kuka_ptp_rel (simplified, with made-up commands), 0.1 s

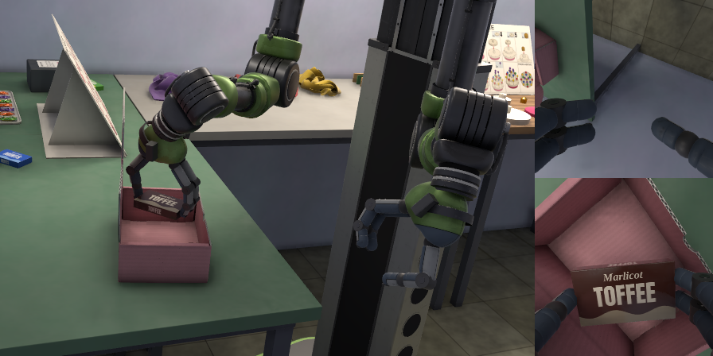R joints -30 8 95 -42 -105 -103, 470 -77 103, -10 -6 -99, -50 86 0, 85, tips 0 -50 145, 12 52 147, -12 52 146. L joints 40 -6 127 4 -92 -126, 418 393 202, 38 -43 -82, 18 90 -39, 45, tips 0 32 130, 12 -30 131, -12 -31 131. Torso joints 688. Base. Camera 1078 907 650, -61 -70 -38, -78 61 13

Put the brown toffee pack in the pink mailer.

R: PTP_REL {A1 0.01, A2 0.10, A3 -2.45, A4 0.24, A5 1.78, A6 1.53}
R: GRIP(69.7)
L: GRIP(45.4)
